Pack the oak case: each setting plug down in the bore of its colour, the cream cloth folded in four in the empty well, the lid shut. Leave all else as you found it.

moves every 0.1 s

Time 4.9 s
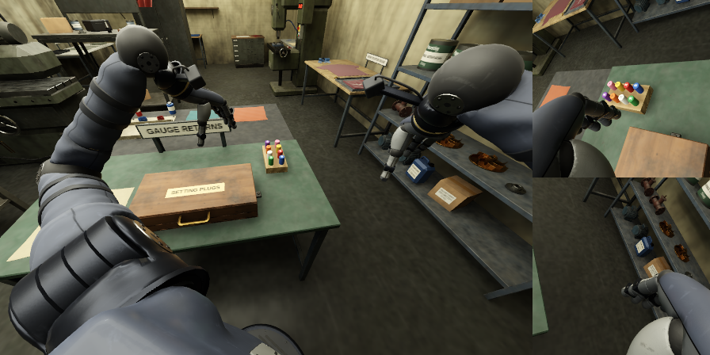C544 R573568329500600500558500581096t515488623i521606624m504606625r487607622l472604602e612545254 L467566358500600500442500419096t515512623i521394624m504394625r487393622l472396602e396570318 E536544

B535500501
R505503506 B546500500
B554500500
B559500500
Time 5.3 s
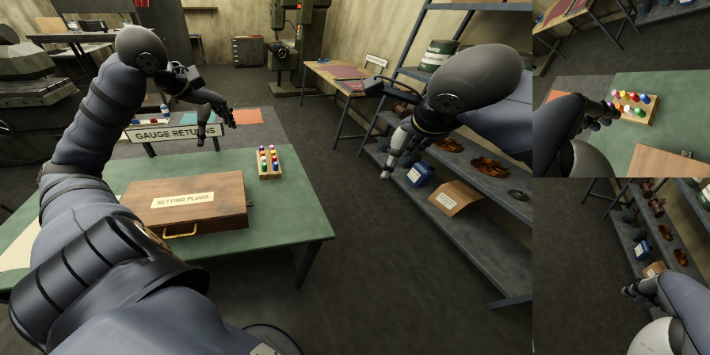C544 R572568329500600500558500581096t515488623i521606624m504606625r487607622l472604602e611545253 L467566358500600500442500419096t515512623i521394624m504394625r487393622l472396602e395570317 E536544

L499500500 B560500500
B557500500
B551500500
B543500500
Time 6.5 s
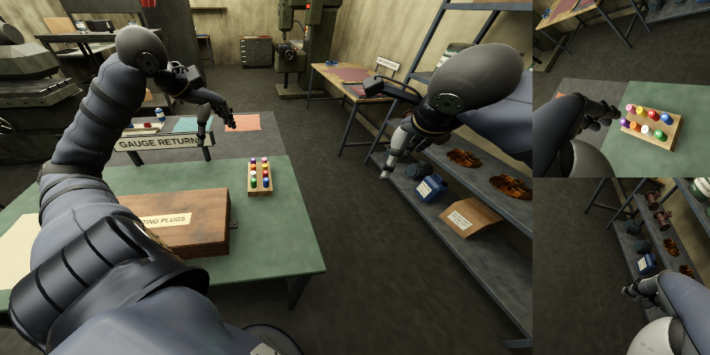C544 R572568329500600500558500581096t515488623i521606624m504606625r487607622l472604602e611545253 L466566358500600500442500419096t515512623i521394624m504394625r487393622l472396602e395570317 E536544

B500500545
B500500551
L498499498 B500500557
R499500500 B500500563
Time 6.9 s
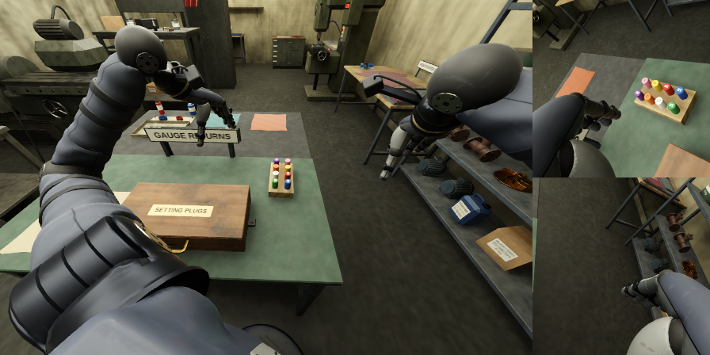C544 R572568329500600500558500581096t515488623i521606624m504606625r487607622l472604602e611545253 L466566358500600500442500419096t515512623i521394624m504394625r487393622l472396602e395570317 E536544

B500500567
L499500500 B500500571
B500500575
R499499499 B500500579
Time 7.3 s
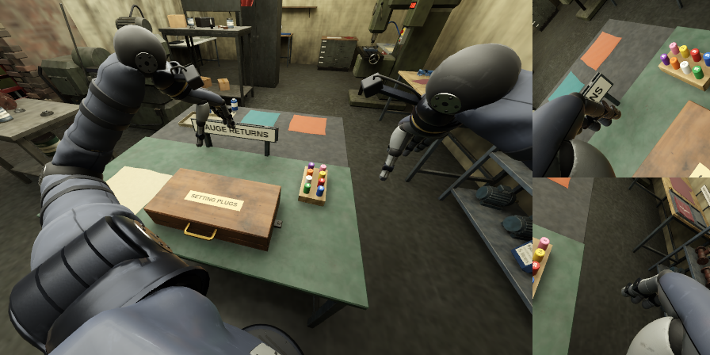C544 R572568329500600500558500581096t515488623i521606624m504606625r487607622l472604602e610545253 L466566358500600500442500419096t515512623i521394624m504394625r487393622l472396602e395571317 E536544

B500500581
B500500582
L500500500 B500500582
B500500581
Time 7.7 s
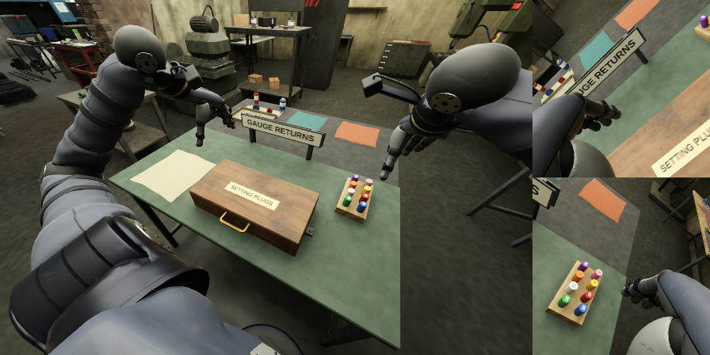C544 R572568329500600500558500581096t515488623i521606624m504606625r487607622l472604602e611545253 L466566358500600500442500419096t515512623i521394624m504394625r487393622l472396602e395571317 E536544

B500500581
B500500579
B500500576
B500500573
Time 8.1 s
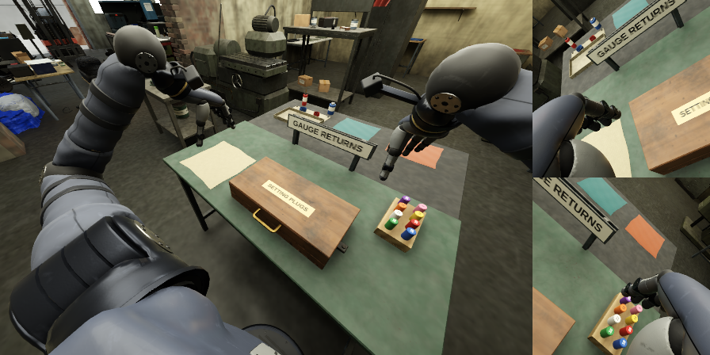C544 R572568329500600500558500581096t515488623i521606624m504606625r487607622l472604602e611545253 L466566358500600500442500419096t515512623i521394624m504394625r487393622l472396602e396571317 E536544

B500500569
B500500564
B500500559
B500500553
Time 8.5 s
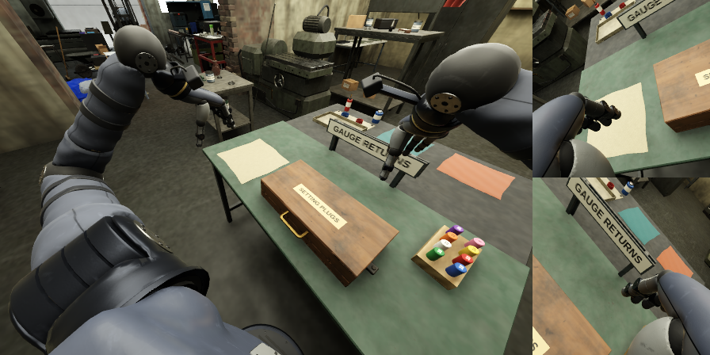C544 R572568329500600500558500581096t515488623i521606624m504606625r487607622l472604602e610545256 L466566358500600500442500419096t515512623i521394624m504394625r487393622l472396602e393571315 E536544

B500500546
R501500499 L502500500 B500500539
B500500532
B500500524
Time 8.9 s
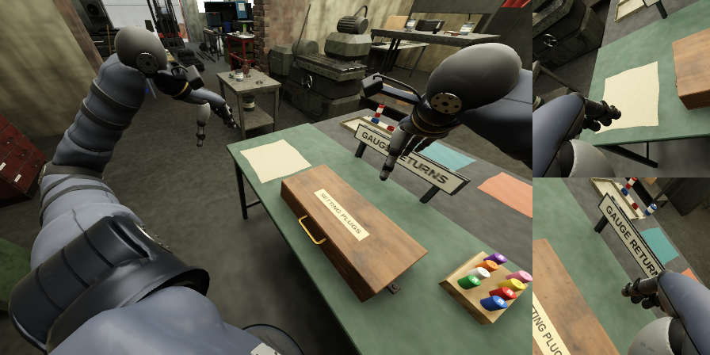C544 R572568329500600500558500581096t515488623i521606624m504606625r487607622l472604602e611545253 L466566358500600500442500419096t515512623i521394624m504394625r487393622l472396602e396571317 E536544

R501500499 L501499499 B500500516
R502500499 L502499499 B500500509
hold
R501500499
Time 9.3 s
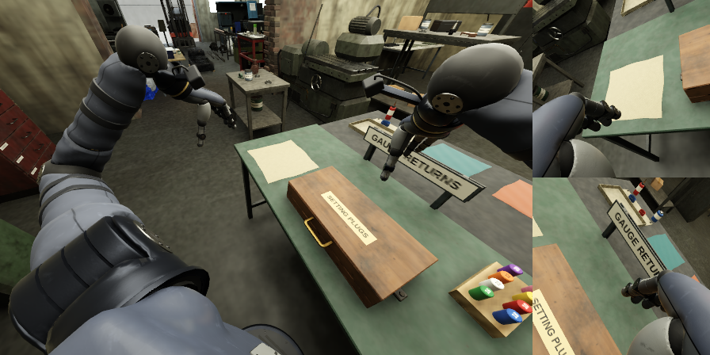C544 R572568329500600500558500581096t515488623i521606624m504606625r487607622l472604602e611545253 L467566358500600500442500419096t515512623i521394624m504394625r487393622l472396602e395570317 E536544

hold
hold
hold
E492499
E468498
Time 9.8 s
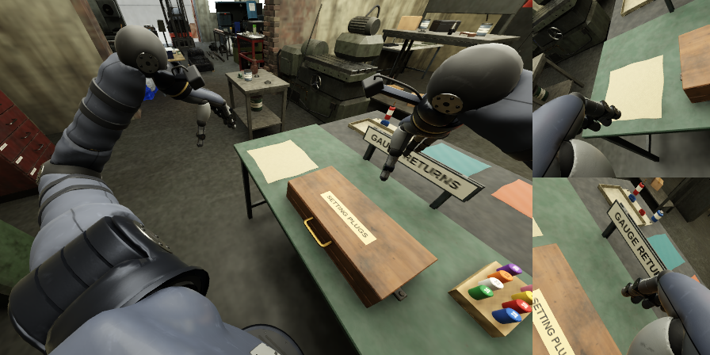C544 R572568329500600500558500581096t515488623i521606624m504606625r487607622l472604602e611545253 L466566358500600500442500419096t515512623i521394624m504394625r487393622l472396602e395570317 E536544

E436496
E407495
E392494
E397494
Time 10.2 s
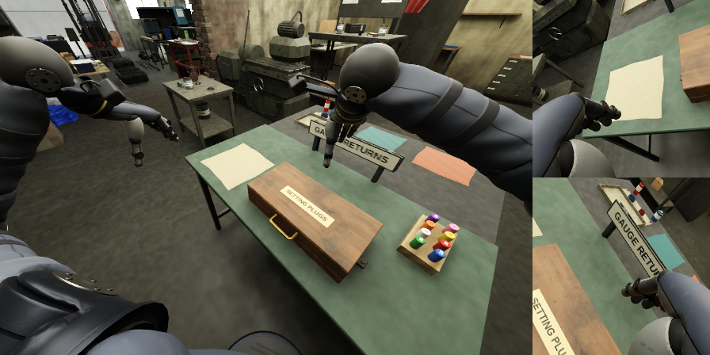C543 R534568347500600500527500596096t515488623i521606624m504606625r487607622l472604602e596546289 L424567339500600500473500404096t515512623i521394624m504394625r487393622l472396602e371570276 E516543

E421495
hold
hold
hold
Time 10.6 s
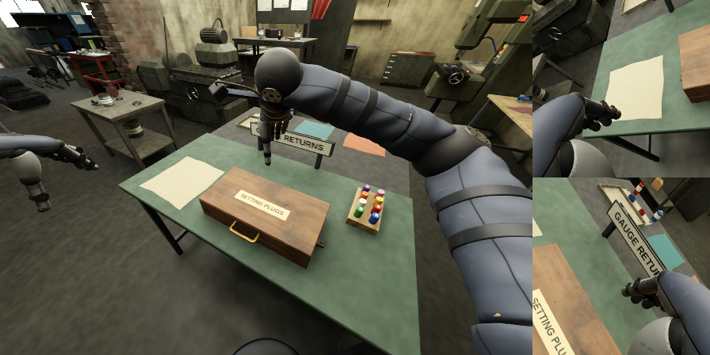C542 R501569352500600500501500600096t515488623i521606624m504606625r487607622l472604602e576546312 L398567314500600500499500400096t515512623i521394624m504394625r487393622l472396602e363571240 E501542

hold
hold
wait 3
L501501501
L502502502
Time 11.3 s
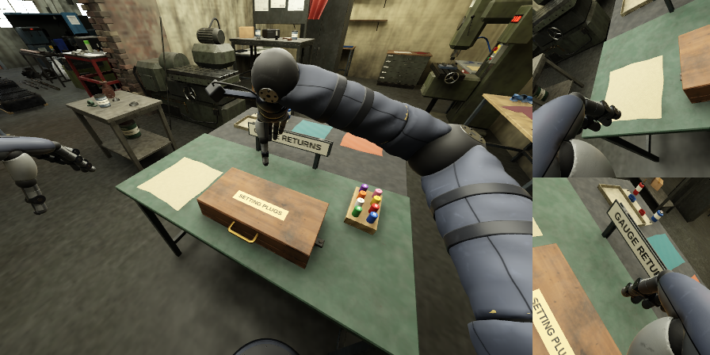C542 R500569352500600500500500600096t515488623i521606624m504606625r487607622l472604602e576546312 L397567314500600500500500400096t515512623i521394624m504394625r487393622l472396602e363571239 E500542

L503504504501500499500
L505505507e501505504
L507507509501500499500e501503505
L509509510501500499500e501503505
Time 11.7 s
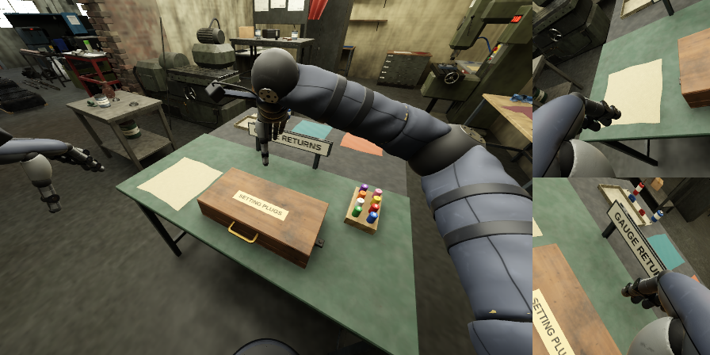C542 R500569352500600500500500600096t515488623i521606624m504606625r487607622l472604602e576546312 L399570317501600501500501400096t515512623i521394624m504394625r487393622l472396602e363572240 E500542

L511511512501500498500e501506506
L513511514502501498500e502507509
L515512515502502498500e503507511
L517514515502502498500e503507510
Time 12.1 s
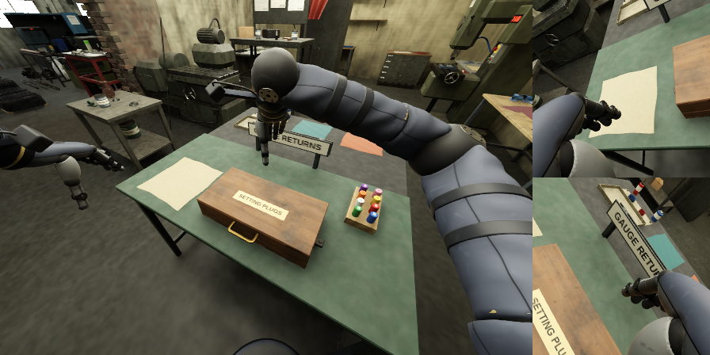C542 R500569352500600500500500600096t515488623i521606624m504606625r487607622l472604602e576546312 L405575323504600503498503400096t515512623i521394624m504394625r487393622l472396602e364574244 E500542

L520515516503502498500e503507510
L523515517503502498500
L525514517503503499500e503505514
L528514516504504499500e505504516
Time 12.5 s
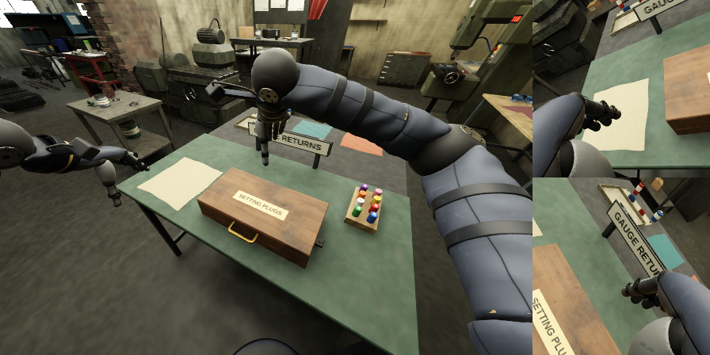C542 R500569352500600500500500600096t515488623i521606624m504606625r487607622l472604602e576546312 L416582331506600507494507400096t515512623i521394624m504394625r487393622l472396602e365576250 E500542

L530515515504505498500e504504513
L532515513503505498500e503501513
L533515512503506499500e504499516
L533514510504507500500e504499515
